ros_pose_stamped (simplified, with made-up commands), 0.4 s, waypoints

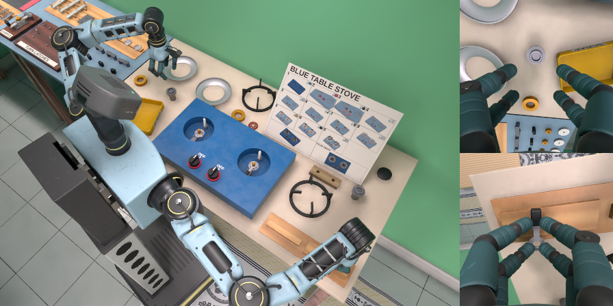R 333 -579 55, 0 0 -100, -5 100 0, 6, tips 18 -11 131, 19 11 132, -19 11 131, -19 -10 132. L 403 308 166, -1 0 -100, -95 -31 1, 45, tips 19 31 131, 19 -30 131, -19 -30 131, -19 30 131. Base. Camera -67 -586 1120, 34 40 -85, 72 -69 -3
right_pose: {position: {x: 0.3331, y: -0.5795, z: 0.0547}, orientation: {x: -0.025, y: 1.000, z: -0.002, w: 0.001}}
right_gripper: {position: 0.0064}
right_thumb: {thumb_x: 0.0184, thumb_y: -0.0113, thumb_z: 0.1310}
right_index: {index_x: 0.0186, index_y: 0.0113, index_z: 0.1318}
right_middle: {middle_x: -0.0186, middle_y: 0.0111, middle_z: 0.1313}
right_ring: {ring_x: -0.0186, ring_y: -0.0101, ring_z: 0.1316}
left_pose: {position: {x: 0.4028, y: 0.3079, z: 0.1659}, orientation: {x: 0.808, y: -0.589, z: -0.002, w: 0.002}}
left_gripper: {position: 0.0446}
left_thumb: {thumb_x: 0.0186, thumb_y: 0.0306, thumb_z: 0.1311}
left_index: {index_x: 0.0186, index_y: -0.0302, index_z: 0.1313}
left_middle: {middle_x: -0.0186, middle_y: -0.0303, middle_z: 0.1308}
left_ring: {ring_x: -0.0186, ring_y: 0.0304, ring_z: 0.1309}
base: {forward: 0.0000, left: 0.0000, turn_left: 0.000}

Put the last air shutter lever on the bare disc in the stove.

right_pose: {position: {x: 0.3341, y: -0.4308, z: 0.0924}, orientation: {x: -0.041, y: 0.999, z: -0.002, w: 0.000}}
right_gripper: {position: 0.0000}
right_thumb: {thumb_x: 0.0184, thumb_y: -0.0021, thumb_z: 0.1275}
right_index: {index_x: 0.0186, index_y: -0.0043, index_z: 0.1251}
right_middle: {middle_x: -0.0186, middle_y: -0.0029, middle_z: 0.1253}
right_ring: {ring_x: -0.0186, ring_y: 0.0049, ring_z: 0.1249}
left_pose: {position: {x: 0.4027, y: 0.3081, z: 0.1659}, orientation: {x: 0.808, y: -0.589, z: -0.002, w: 0.002}}
left_gripper: {position: 0.0453}
left_index: {index_x: 0.0186, index_y: -0.0311, index_z: 0.1308}
left_middle: {middle_x: -0.0186, middle_y: -0.0307, middle_z: 0.1309}
left_ring: {ring_x: -0.0186, ring_y: 0.0298, ring_z: 0.1311}
